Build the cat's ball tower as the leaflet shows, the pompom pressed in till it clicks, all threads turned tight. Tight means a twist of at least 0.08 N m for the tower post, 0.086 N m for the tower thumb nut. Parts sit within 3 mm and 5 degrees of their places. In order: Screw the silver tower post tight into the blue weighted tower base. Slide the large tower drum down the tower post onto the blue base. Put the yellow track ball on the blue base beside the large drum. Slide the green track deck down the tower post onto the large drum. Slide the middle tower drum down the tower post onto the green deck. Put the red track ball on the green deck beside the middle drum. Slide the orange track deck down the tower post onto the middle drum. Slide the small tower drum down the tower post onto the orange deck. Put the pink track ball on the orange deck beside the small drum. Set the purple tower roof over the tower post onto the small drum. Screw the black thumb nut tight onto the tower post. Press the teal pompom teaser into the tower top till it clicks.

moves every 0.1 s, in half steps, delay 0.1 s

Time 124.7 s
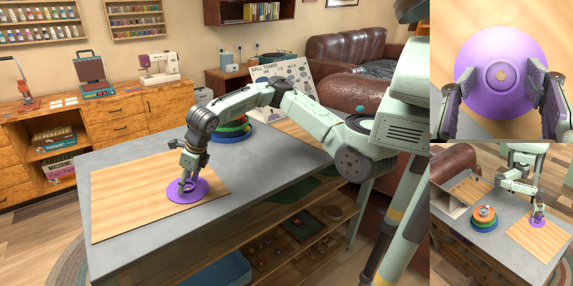C529 R466622407470595512536500593068e550567462

R500500500499500498460
R500500500499500498460
R500500500500500500460
R500500500501500502460
R500500500500500500460
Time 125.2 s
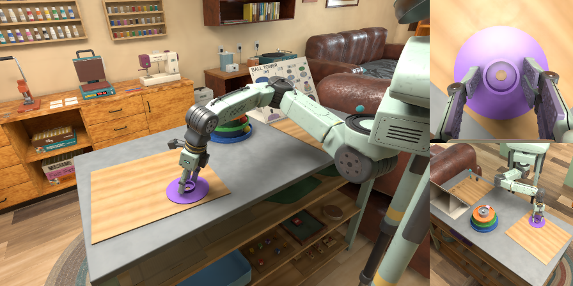C529 R466622407471595511536500593055e550567462

R500500500500500500490
R500500500500500500490
R500500500500500500490
R500494500
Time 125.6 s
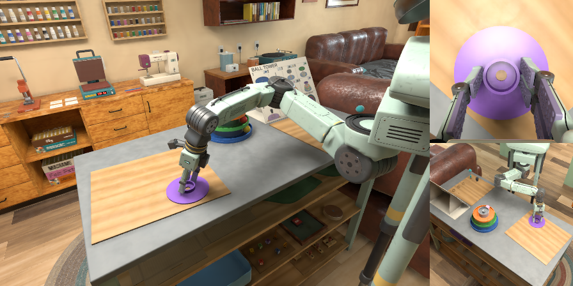C529 R466622407470595512536500593051e550567462

R500484500
R504474510
R510470526500502500500
R518464548500506500500
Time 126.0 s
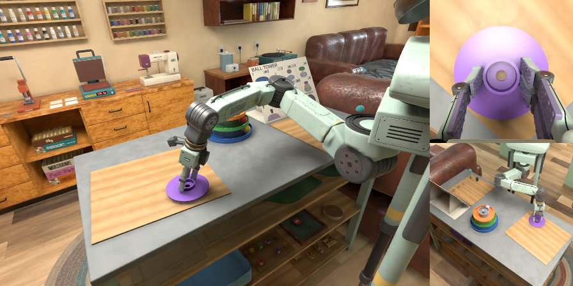C529 R466619408470595512536500593051e551566462

R525456571500508500500e557486522
R531450584500508500500e568484523
R535450592500508500500e569488522
R535452594500508500500e567492519
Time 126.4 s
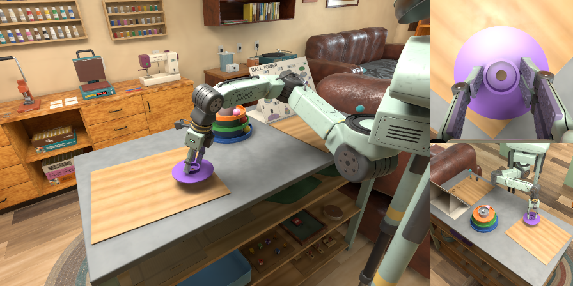C529 R471610422471595513541501591051e562563466

R533452596502510499500e563492514
R535452597502510499500e559492510
R536454596500510500500e555494508
R535454594500508500500e551494506
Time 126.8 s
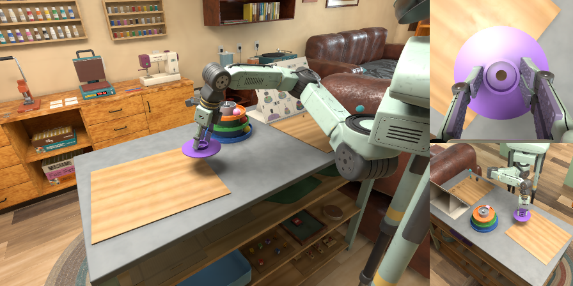C529 R479599442472595515547500588051e576562469

R535454594502508499500e545492503
R533454596502510499500e541492501
R536456599500510500500e537492500
R536458596500510500500e533492498
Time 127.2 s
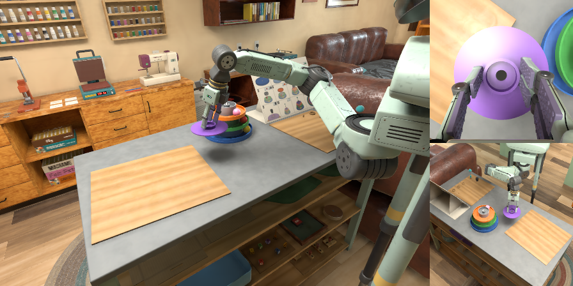C529 R486589462473595516552500585051e587561470

R536458599503510500500e527492498
R535460597503508500500e521492497
R536462599502508499500e517490495
R536468599500510500500e513492497
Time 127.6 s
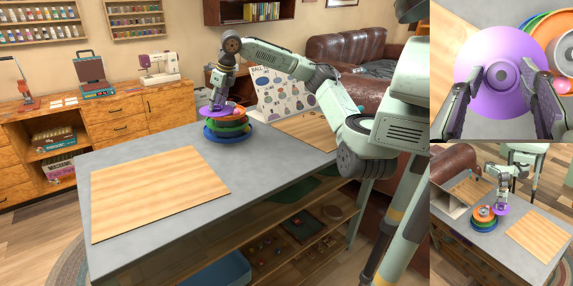C529 R494580483474595518558500582051e593559470

R537474600501510502500e509494498
R536488596503510500500e506500500
R531506584502510499500e504506502
R520520562e505512503
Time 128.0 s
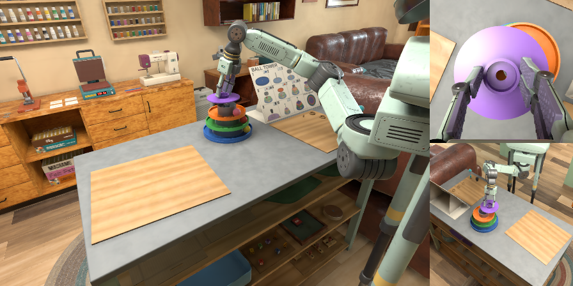C529 R502575505475595519563501578051e594559469

R512530535
R503524513501502502500
hold
hold
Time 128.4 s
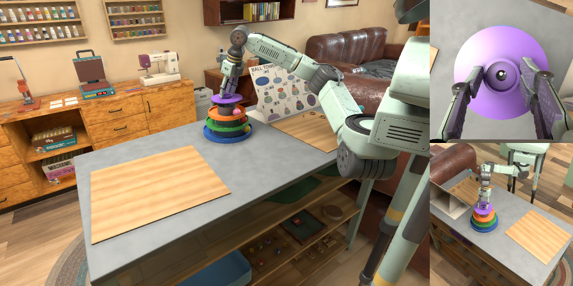C529 R506580513476595520565500576051e596561470

hold
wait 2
R500500497
hold
hold
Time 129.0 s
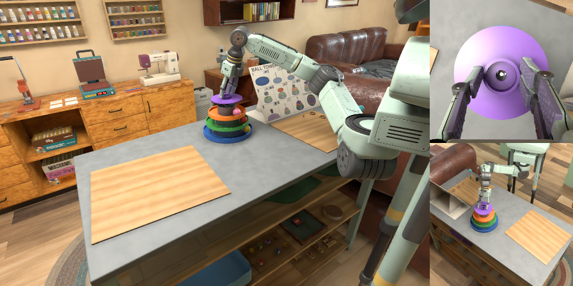C529 R505580513476595521566501575051e596562471

hold
R500508500
R500516500
R500522503
R501524502
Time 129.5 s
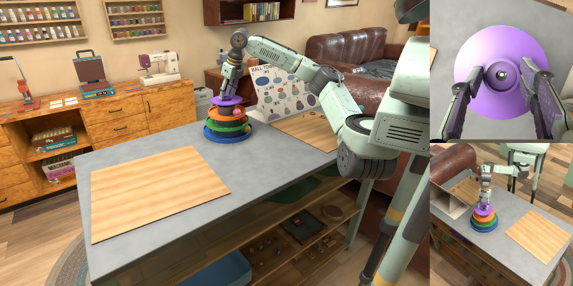C529 R505582513476595521566501575051e596563471

R500522500
R500518500
R500510500
hold
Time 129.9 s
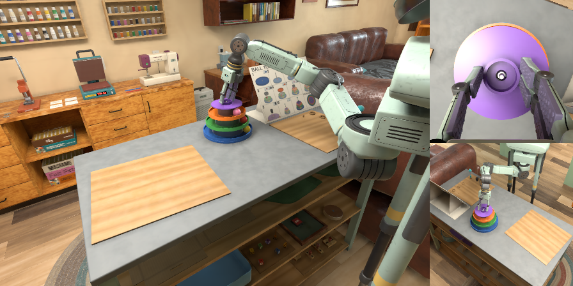C529 R505587513476595520566501575051e597565472

hold
R500502500500500500513
hold
hold
hold
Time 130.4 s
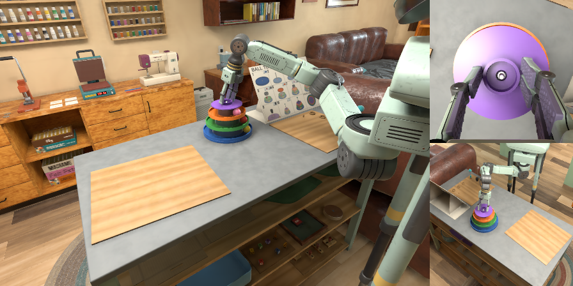C529 R505587513476595521566500575056e598566472

hold
hold
R500492500
R500480500
R507470496499502498500e499478493
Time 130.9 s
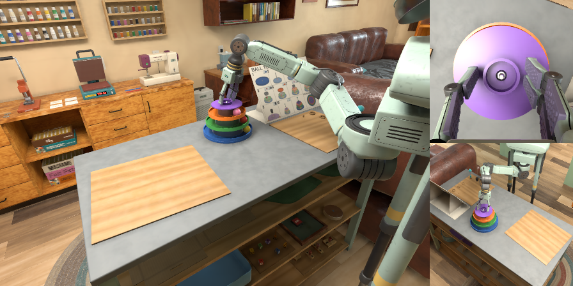C529 R505587513476595521566500575064e598566472

R522470492497504497500e511476491
R545480485496510495500e530484492
R570496476495516494500e552494492
R589512468493520492486e571502491
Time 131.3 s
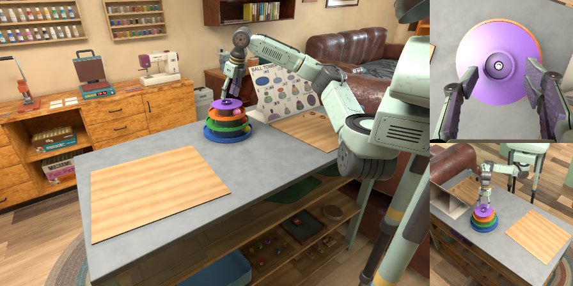C529 R510581511478596520568500573064e600561470

R594526465491522492500e577508488
R599534464488524492500e580512485
R599538464488524492500e581516483
R597538462488522492500e578514477
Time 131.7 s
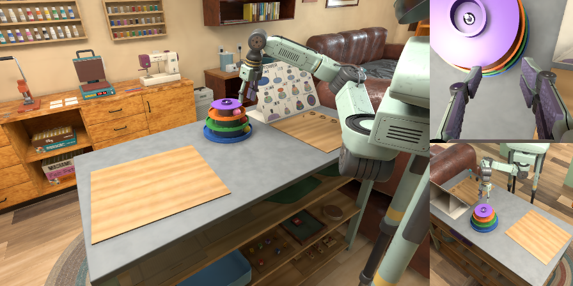C529 R530586504486597517579500561051e617563467

R596538464488522492500e582494463
R596542464488524492500e579490457
R596542464488524492500e578506458
R594544465488522495500e572516458
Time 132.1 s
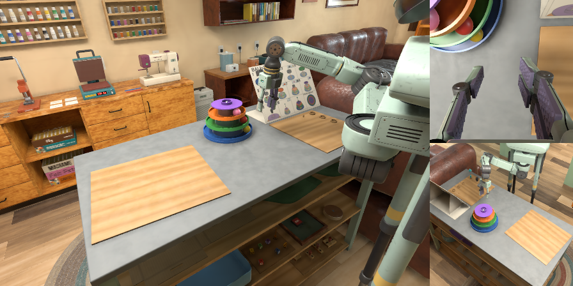C529 R551594496494599512589500546050e635563460

R596546464488522495500e576496441
R590544466488520495500e568492441
R577540470489518496500e557510453
R560538477492514497500e542518466
